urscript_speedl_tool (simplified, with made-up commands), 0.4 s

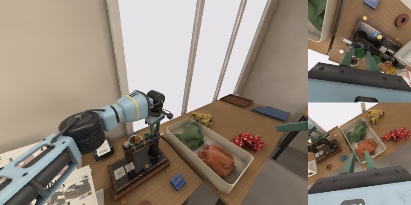R 415 215 253, -16 73 66, 97 1 23, 30. L 5 417 458, 0 100 0, -68 0 -74, 37. Base. Camera 1464, 0 45 89, 100 0 0

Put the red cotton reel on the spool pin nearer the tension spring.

right: speedl(in_tool([0.000, 0.000, 0.000, 0.00, 0.00, 0.00]), a=5)
right: rq_move(186)
left: speedl(in_tool([0.000, 0.000, -0.086, 0.00, 0.00, 0.00]), a=5)
left: rq_move(168)
set_base([0.000, 0.000, 0.000])
